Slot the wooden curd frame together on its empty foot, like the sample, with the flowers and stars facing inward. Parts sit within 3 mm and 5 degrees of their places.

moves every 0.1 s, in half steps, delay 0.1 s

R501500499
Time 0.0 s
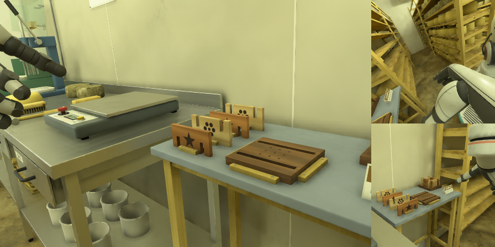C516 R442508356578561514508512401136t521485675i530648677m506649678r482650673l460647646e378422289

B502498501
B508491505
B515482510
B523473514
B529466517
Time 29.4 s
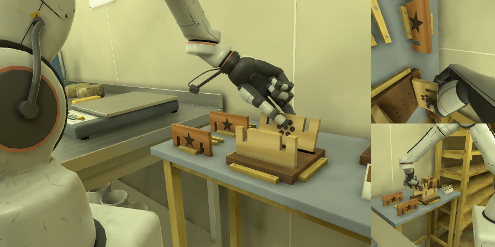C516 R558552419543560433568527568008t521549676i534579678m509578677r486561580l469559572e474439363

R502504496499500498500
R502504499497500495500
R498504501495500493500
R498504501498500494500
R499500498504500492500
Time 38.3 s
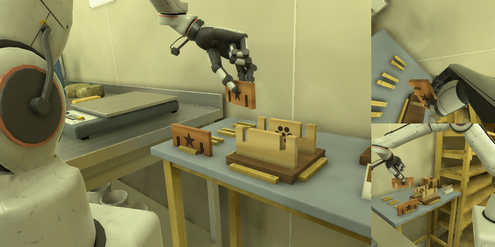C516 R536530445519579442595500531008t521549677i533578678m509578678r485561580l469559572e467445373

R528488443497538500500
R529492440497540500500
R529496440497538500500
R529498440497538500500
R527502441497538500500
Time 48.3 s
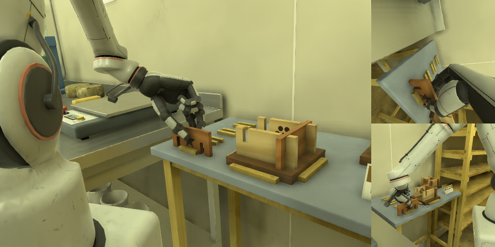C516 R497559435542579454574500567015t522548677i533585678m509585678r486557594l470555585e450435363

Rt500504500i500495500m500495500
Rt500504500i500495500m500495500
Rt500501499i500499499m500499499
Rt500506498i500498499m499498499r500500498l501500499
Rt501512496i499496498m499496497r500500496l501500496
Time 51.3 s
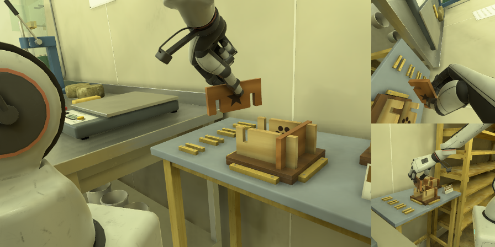C516 R528529421560577522466499594008t522551677i534581678m509581678r486561580l469559572e446422311

R538506480498468501500
R538508480498466501500
R536510482498466501500
R530512483498472501500
R523514488498478501500
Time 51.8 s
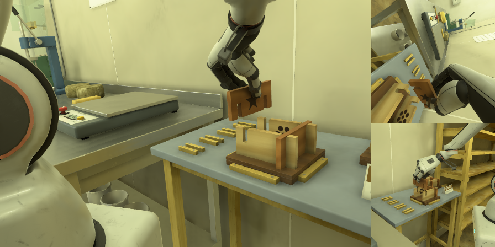C516 R537531416550577539438500578008t522551677i534581678m509581678r486561580l469559572e456422319

R513512493498488501500
R506510498500496500500
R500506500
hold
hold
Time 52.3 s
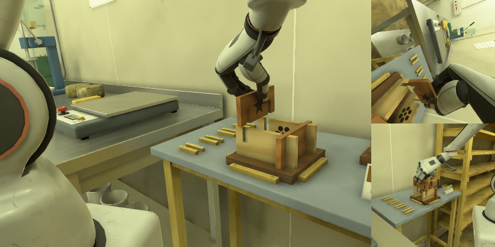C516 R540534415546578543432500573008t522551677i534581678m509581678r486561580l469559572e463423323

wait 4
R498500501
hold
hold
hold
R498504494498500501500
R500510490498500504500
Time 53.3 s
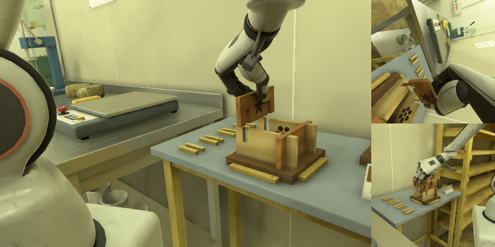C516 R540534416546578543432500573008t522551677i534581678m509581678r486561580l469559572e463423323

R500520493
R500528497
R499536498
R500534500
R499528498
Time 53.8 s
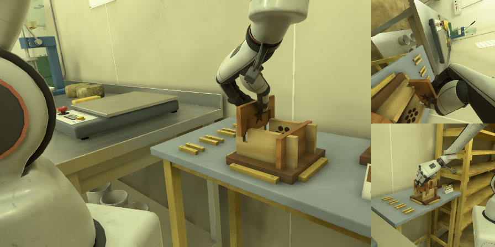C516 R540541414545579542432499573008t522551677i534581678m509581678r486561580l469559572e467424325

R499524498
R499526498
R499528498
R499528498
R499528498
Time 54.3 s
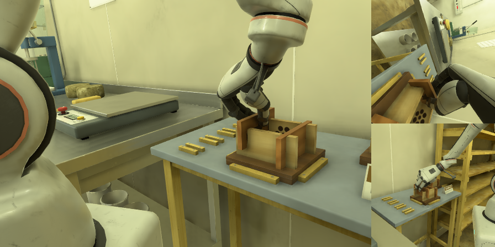C516 R540549415545579542432499573008t522551677i534581678m509581678r486561580l469559572e471425327

R500520500
R499514498
R499506498
Rt502507498
hold
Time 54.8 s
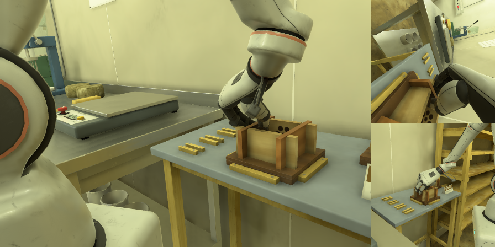C516 R540554414545579542432500573008t522551677i533580678m509581678r486561580l469559572e475426329

hold
R499498498
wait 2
R500500500
Rt501504498i500498499m500498499
Rt500501500i500499500m500499500
Rt500499500i500501500m500501500
Rt500499500i500502500m500502500
Rt500498500i500503500m500503500
Rt500498500i500503500m500503500
Rt500496500i500505500m500505500r500498503l501498503
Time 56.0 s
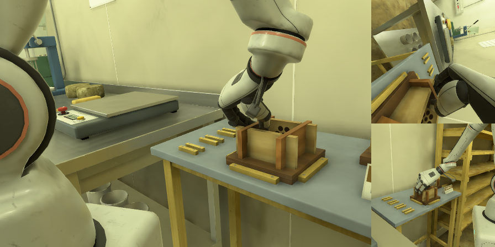C516 R540554414545579542432500573013t521549677i534583678m509583678r486561580l469559572e475426329

Rr500496505l501497504
Rr500498509l501497508
Rr500499505l500499505
R499494498t500496500i500504500m500504500r500500503l501499504
R499480498r500500503l501500502
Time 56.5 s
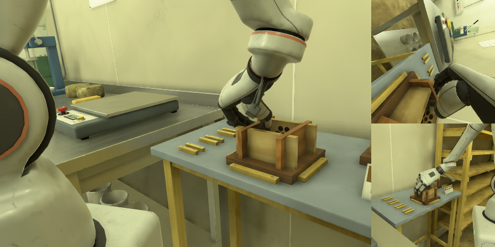C516 R540554414545579542432500573021t521545676i534588678m509588678r486558588l469556580e475426329

R496464498t500496500i500504500m500504500l501500502
R493446493t500496500i500505500m500504500r500500503l500500503
R484434484t500496500m500504500r500500503
R471428467t500494500i500506500m500506500l501500502
R459430453t500496500i500503500m500503500l501500501
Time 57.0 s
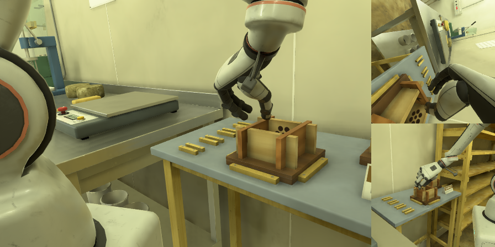C516 R537541412545579542432500573035t521538676i534595678m509595678r486558592l469555584e466423324

R448434444t500493500i500507500m500507500
R446444442t500497500i500503500m500503500r500499501
R453456448t500492500i500507500m500508500
R459466456t501497500i500503500m499503500
R468476466t501492500i500507500m499507500
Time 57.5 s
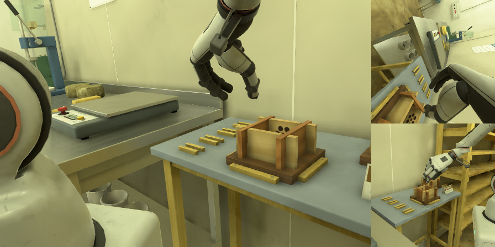C516 R524525398545578543432499573053t521530676i534603678m509604678r486557594l470555584e442422311

R477484475t500497500i500503500m500502500
R484488482t500492500i500507500m500507500
R490492490t500494500i500506500m500506500
hold
hold
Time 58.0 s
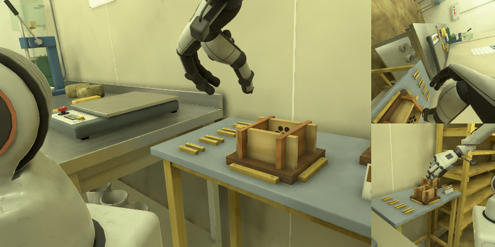C516 R519521392545579543432499573070t521521677i534612678m509612678r486557594l470555584e431424307

Rt500499500
R500500500
hold
hold
hold
R503500500
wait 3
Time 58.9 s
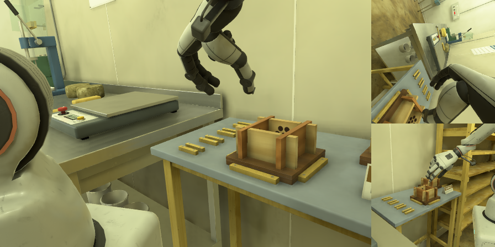C516 R520522392545579542432499573073t521519676i534613678m509613678r486557594l470555584e431424307

hold
hold
hold
hold
hold
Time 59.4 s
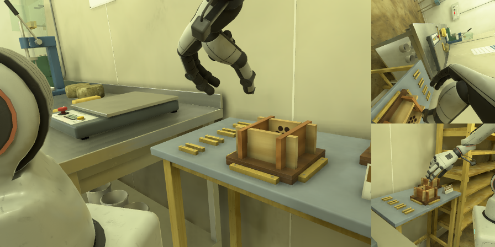C516 R520522392545579542432499573073t521519676i534613678m509613678r486557594l470555584e431424307

hold
hold
hold
hold
hold
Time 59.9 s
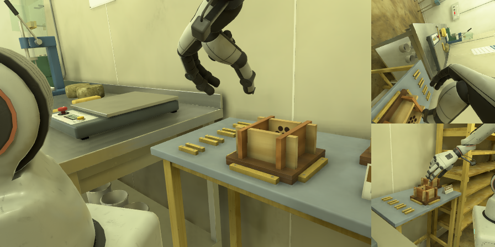C516 R520522392545579542432499573073t521519676i534613678m509613678r486557594l470555584e431424307

done
